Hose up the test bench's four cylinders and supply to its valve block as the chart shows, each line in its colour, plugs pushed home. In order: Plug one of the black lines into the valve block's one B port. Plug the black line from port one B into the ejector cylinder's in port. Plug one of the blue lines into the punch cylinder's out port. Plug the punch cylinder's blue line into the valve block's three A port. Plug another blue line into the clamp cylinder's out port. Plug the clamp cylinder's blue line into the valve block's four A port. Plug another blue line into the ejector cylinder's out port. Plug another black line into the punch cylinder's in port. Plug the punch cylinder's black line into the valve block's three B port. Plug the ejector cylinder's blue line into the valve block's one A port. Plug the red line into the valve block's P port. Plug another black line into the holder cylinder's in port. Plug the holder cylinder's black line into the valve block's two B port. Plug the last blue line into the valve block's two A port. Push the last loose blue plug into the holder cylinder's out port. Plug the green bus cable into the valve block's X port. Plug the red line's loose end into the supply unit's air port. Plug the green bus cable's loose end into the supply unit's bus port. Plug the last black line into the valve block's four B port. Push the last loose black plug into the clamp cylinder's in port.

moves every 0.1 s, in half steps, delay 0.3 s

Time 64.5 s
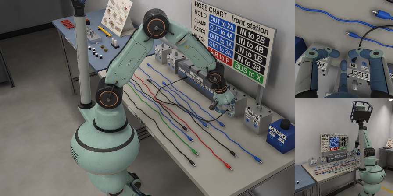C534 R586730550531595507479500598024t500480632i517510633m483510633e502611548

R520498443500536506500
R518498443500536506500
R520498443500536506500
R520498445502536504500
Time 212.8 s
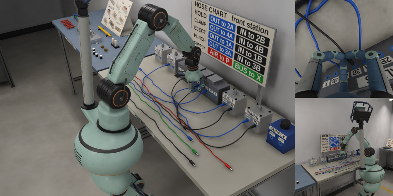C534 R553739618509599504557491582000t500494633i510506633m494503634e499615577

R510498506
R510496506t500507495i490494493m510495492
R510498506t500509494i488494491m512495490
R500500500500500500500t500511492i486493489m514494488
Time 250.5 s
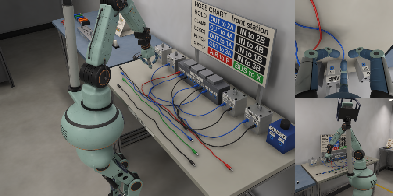C534 R490730688514596524495476597024t500480632i517510633m483510632e453605623

R432500541496464502500
R434500541496464502500
R434500539496462500500
R434500539496462500500
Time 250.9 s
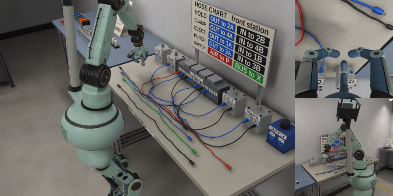C534 R477729696507597523471480594024t500480632i517510633m483510632e450606627

R432500541494462500500
R432500541494464500500
R434500541496464500500
R436498540496464500500
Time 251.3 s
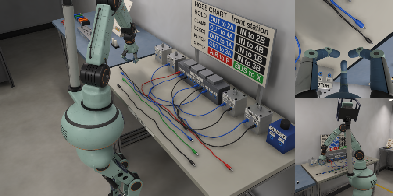C534 R460729706500598519443484581024t500480632i517510633m483510632e446608633

R445500534496470500500
R459500524498478500500
R477500513500488500500
R494500504
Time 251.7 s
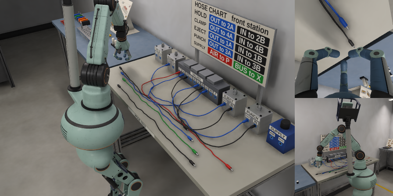C534 R445729714497599514423488562024t500480632i517510633m483510632e441611640

hold
hold
R504522492
R511544484500502500500
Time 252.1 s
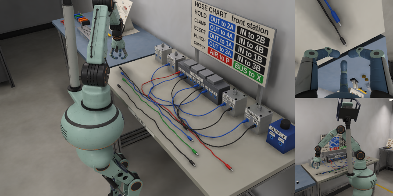C534 R439729718496599513416489554024t500480632i517510633m483510632e438612643

R515558481500504500500
R515560479500504500500
R511554482
R506542490500502500500
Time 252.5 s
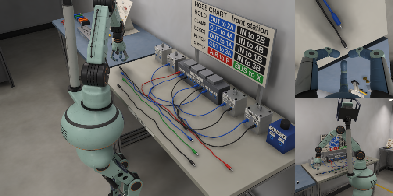C534 R440734716495599513417489554024t500480632i517510633m483510632e439614644

R502534496
R500530500
R500518500
hold
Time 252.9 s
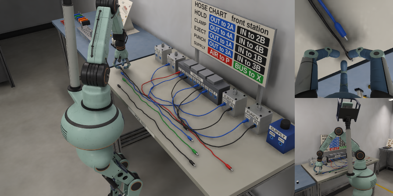C534 R442745713496599513418489556024t500480632i517510633m483510632e442618648

hold
R500502500
R500506500t500499501
R500500500
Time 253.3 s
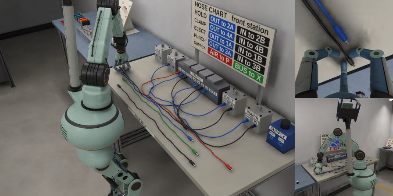C534 R443750713496599513418489556024t500481632i517510633m483510632e442620651

hold
hold
Rt500499501
hold
hold
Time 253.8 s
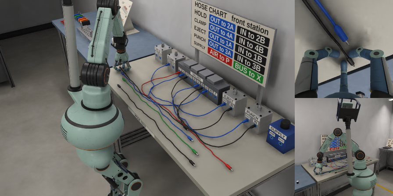C534 R443750713496599513418489556024t500480632i517510632m483510632e442620651

Rt500500501i499499500
R496502500502500502500t500504500i496497500m504498500
hold
R496502500t500504500i496498500m504498500
R496502500t500503500i496498500m504498500
Rt500503501i496498500m504498500
R498502498t500503501i496498500m499500500
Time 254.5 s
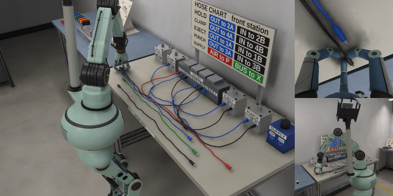C534 R442750713495599514418488556017t500484632i514508633m486509632e442620650

Rt500504501i495497500m499501500
Rt500504500
Rt500504500i495496499
Rt500501500i499498499m501500500
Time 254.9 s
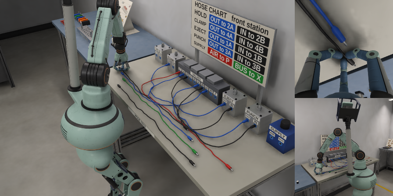C534 R441750713495599514418488556010t500487632i511507633m488507633e442620650

Rt500502498i496496497m504498498
R500500502t500503498i495496496m505498498
R502482502
R502460502i496496497
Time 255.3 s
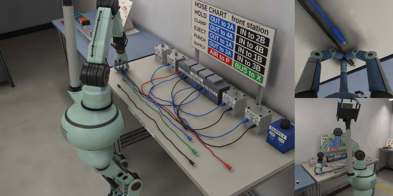C534 R441750712495599514418488556009t500490633i509507634m486507633e442620650

R504450502
R504456502
R502474500
hold
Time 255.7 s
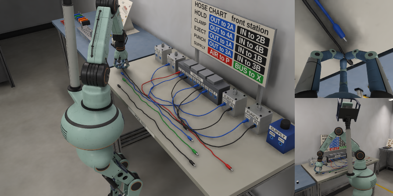C534 R442744713495599514418488556005t500490633i508507634m489505631e441617648

hold
hold
R497494524500510500500t500503498i495495496m502500499
R492488548502520498500t500505497i492493494m505499497
R487486564502528498500t500506497i491493493m506498497
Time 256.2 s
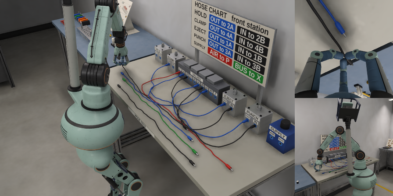C534 R442739713495599514418488556005t500490633i508507634m489505631e441614645

R485482575504534500500t500506496
R487480582504536500500
R489482578502536498500i491492493m505499498
R499484564504536498500
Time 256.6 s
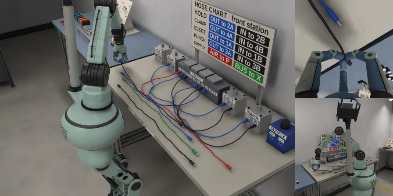C534 R441737722497599515426488567003t500491632i507507633m491503630e439617648

R508486550504536498500
R519490533504536498500
R527496517504536500500
R538498502504536500500t500506496
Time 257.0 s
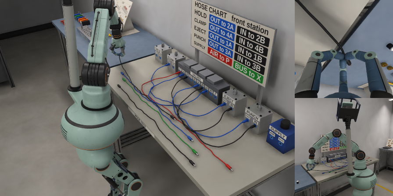C534 R439733737502599517445487582002t500492632i507507634m491503630e436623655

R545500488504536500500
R551504476504536498500
R559506466504536498500
R562508462504536500500
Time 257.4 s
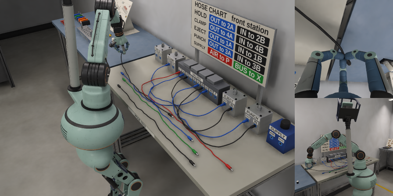C534 R445732742508598518473485595002t500492632i507507634m491503630e437625657

R562506462502536500500
R562506462502536498500
R562508462502536498500
R564508462502536498500
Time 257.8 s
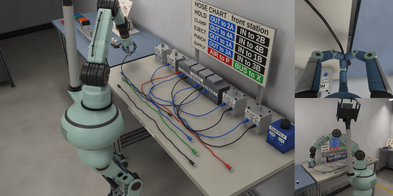C534 R456733737512598519497482598002t500492632i507507634m491503630e442623653

R564508462502536498500
R562508462502536498500m506499497
R559508468502536498500
R557512476500530498500
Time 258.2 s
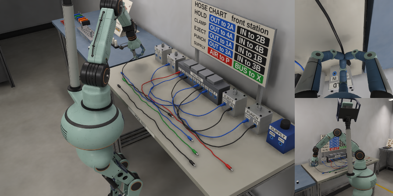C534 R471734728518597516527479594002t500492632i507507634m491503630e447621650

R549514486500518498500
R544516494500510498500
R540516500
R526510503
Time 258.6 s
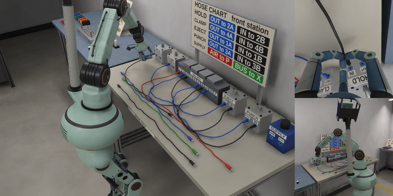C534 R485737721522597512550478584002t500492632i507507634m491502630e452621648

hold
hold
hold
hold
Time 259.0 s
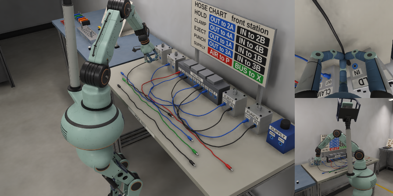C534 R493740720523597511554478581002t500492632i507507634m491502630e456625650

R502502500500494500500
R502502500500486500500
R504504500502480498500
R506504500502478498500
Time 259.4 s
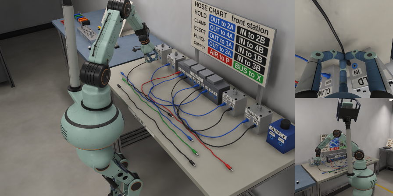C534 R493740720524596511553477581002t500492632i507507634m491502630e456625650

R506504500500480498500
R504502500500484500500
R502502500
hold
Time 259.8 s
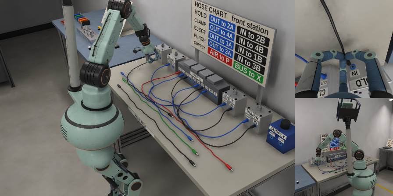C534 R494740721523596515542476588002t500492632i507507634m491502630e457624649

hold
hold
R500498500500498498500
R502494504502496498500
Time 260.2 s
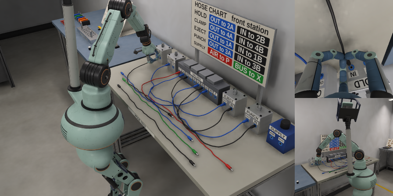C534 R495741721522596517535476590002t500492632i507507634m491502630e458624649

R504492506
R506496504
R508502502
R508504502
R508504502
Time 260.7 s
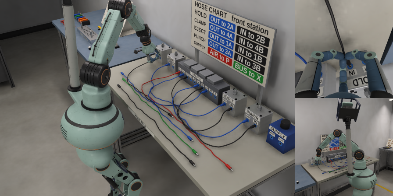C534 R495740721522596518534475591002t500492632i507507634m491502630e457624648

R508502504
R510498506
R510496506t500507496i490492492m506500497
R512498506t500508495i488491490m507499496
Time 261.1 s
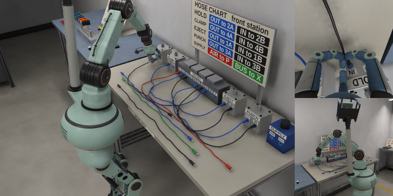C534 R497740722522596518534475591002t500492632i507507634m491502630e458625649

R500502500t500509494i487490488m508499495
R496502498m509499495
Ri487490488
Rt500509494
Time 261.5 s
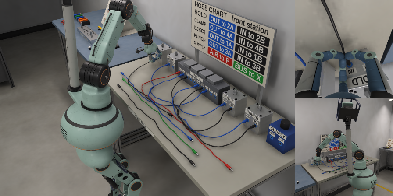C534 R498740723522596518534475591001t500492632i507506634m492501630e459626649

Rm509498494
hold
R502500502500500496500t500512491i483487484m513496491
R504498504502500492500t500514489i481486481m515494488
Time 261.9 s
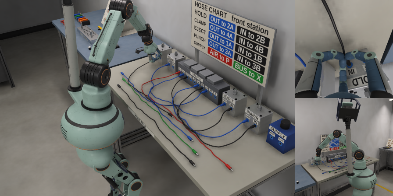C534 R498740722522596518534475591001t500493632i507507634m492501630e459625649

R506498504506502490500t500513491i482487483m514495490
R508500506506504490500t500513490i481486482m515495489
R512500506504502492500t500516487i479485478m517493485
R514500509t500518485i476483474m520492482
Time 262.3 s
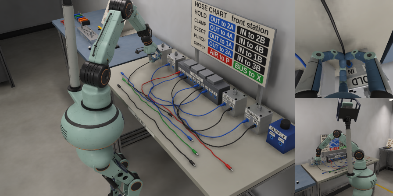C534 R498740723524595518533474591000t500493632i506507634m492501630e458625649

R518500511t500520483i474482470m522491478
R524500511t500522481i473482466m524490475
R525498513t500523479i472481464m526490473
R525500513m526490472
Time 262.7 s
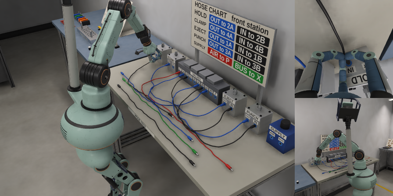C534 R499740723530593521532469589000t500493632i506506634m492500630e457625649

R525500513i472482464m526490471
R525500513t500524479
R520500509
R510502504
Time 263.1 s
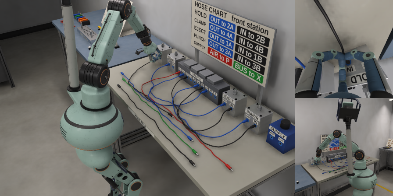C534 R500740724532592522533468589000t500492633i505505634m492499631e458626650

R502502500
R496502496
R494502494
Ri472481464m526490470
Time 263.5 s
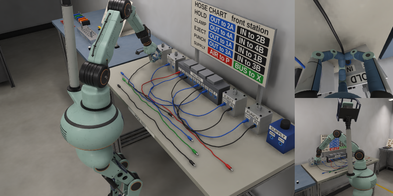C534 R500740724532592522533468589000t500492633i505505634m492499631e457625649

Rt500522479i473481466m525490472
Rt500522479i472481465
Rt500523478i471480464m527489470
R498500498t500520481i474481468m524490474
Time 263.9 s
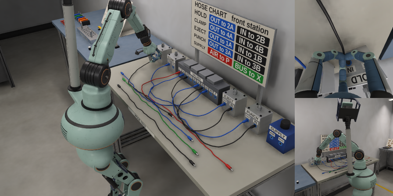C534 R499740724531593522533468589000t500494633i505506634m492500632e457624649

Rt500508490i487489483m513496487
R496498498t500492498i505499496m497505498
R494496496t500486500i512503498m490509501
R490484492t500485502i513503500m489510503
R486460487i510503501m491508503
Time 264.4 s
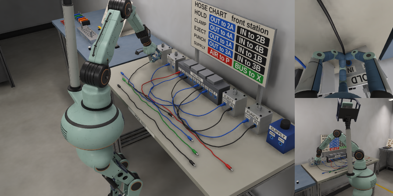C534 R499740723530593522533469589000t500493632i506507634m492500631e457624649

R493452468500502502500t500498500i503502501m497503501
R507460436498508502500
R521474413496512504500t500502500i499500500m501499500
R530488405496512504500t500501500
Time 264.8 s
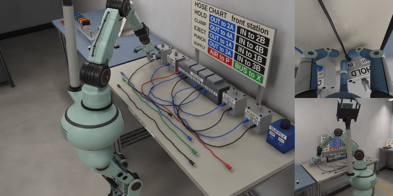C534 R497734721530593522533469589026t500478633i518510632m482510633e455621646

R532496403494512504500
R532498403494512504500
R532498403494514504500
R534500401494514504500
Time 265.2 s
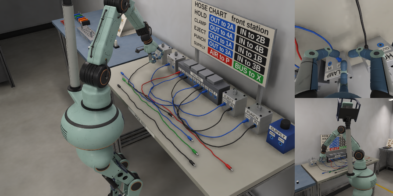C534 R502730702530594517541471587024t500480633i518510633m482510633e455612635

R534500401496512504500
R532498403496512504500
R532498403494512504500
R532498401494512504500
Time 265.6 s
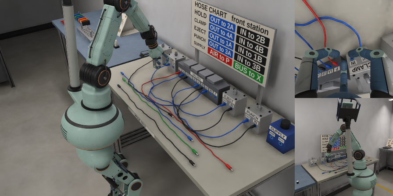C534 R509730680528595511549476583024t500480633i518510633m483510633e457607625

R532498403496510504500
R532498403498508502500
R530498403496508502500
R528498401496510504500
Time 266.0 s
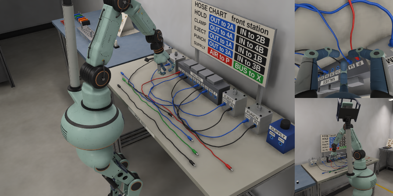C534 R516729658526596506557480579024t500480633i518510633m483510633e458604616

R528498403496512504500
R526498401496512504500
R520498399496514504500
R512498398494516506500
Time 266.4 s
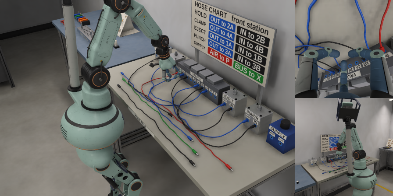C534 R523729636524597503563482576024t500480633i518510633m483510633e459602607

R494498412494520508500
R465498433492526510500
R446498442492526510500
R445500432494522508500
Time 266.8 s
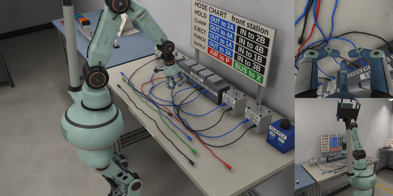C534 R526729614520598498572487568024t500480633i518510633m483510633e460601601

R463502416496518508500
R488502407498514506500
R504502412498512506500
R509502430496508504500
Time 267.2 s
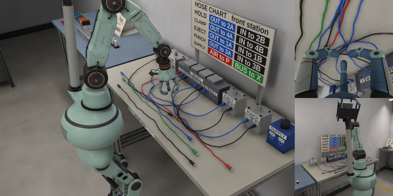C534 R516729598512599491583494555024t500480633i518510633m483510633e456599597

R508502454496504502500
hold
hold
R500500500
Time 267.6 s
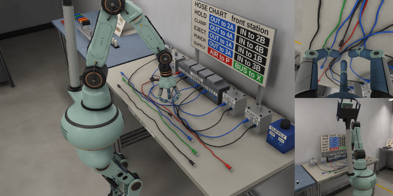C534 R516729581508599489587498549024t500480633i518510633m483510633e457599592

hold
R498512502
R492532510500494500500
R487550514500490500500
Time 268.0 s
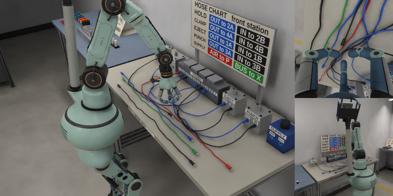C534 R516729580508599488587499548024t500480633i518510633m483510633e458599591

R485562515500488500500
R485560513502490500500
R490546508502494500500
R496536504
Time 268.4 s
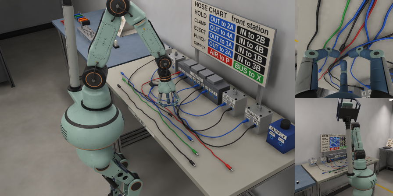C534 R514738582509599489585499553024t500480633i518510633m483510633e462601592

R498534502
R500524502
R500510500
hold
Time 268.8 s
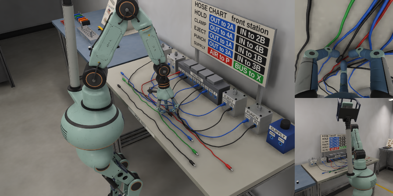C534 R513747583509599490583499556024t500480633i518510633m483510633e472606592

Ri500500501
hold
hold
R500502498498498498500t500505500i496498501m505498500
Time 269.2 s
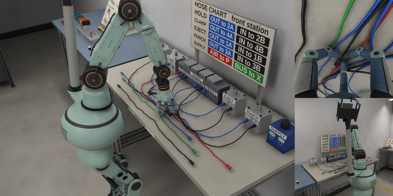C534 R512750584509599490583498556024t500480633i517510632m483510633e474607593

hold
R498502496i496497500m505497500
Rt500504500i496496500m504497500
Rt500504500i496496500m504497500
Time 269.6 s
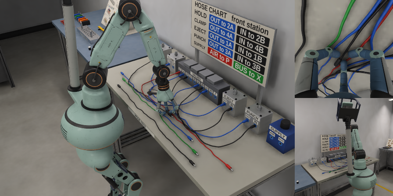C534 R512750584510599490582498557020t500483633i516510633m485509633e474607593

Rt500504500i496496500m505497500
Rt500504500i496497500m505497500
Rt500505500i496497500m505497500
Ri500499499m505497499
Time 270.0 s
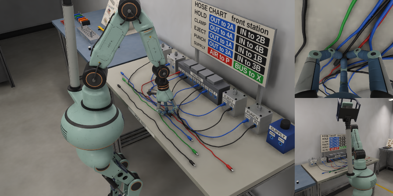C534 R512750584510599490582497557010t500488633i512508633m490506633e474607593

Rt500501499i500499499m506496499
Rt500503498i497497498m504497497
Rt500505496i494495496m506496494
R500504498t500507495i491494495m508495492
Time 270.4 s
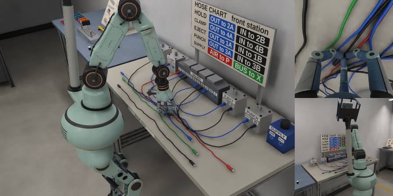C534 R512750584510599490582498557005t500490634i511508633m493505635e474607593

hold
hold
R500498498
R502480498498500500500
